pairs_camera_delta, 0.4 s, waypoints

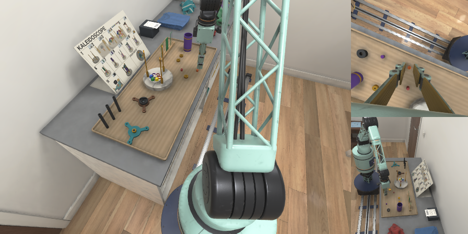R 151 -328 1024, -1 58 81, -13 81 -58, 29. Base. Camera 718, 0 -57 -82

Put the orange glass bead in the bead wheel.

position x=-1 y=+19 z=+26 rotation rx=+0.7 ry=+0.6 rz=-0.3 | base forward=+0 left=+0 turn_left=+0.0
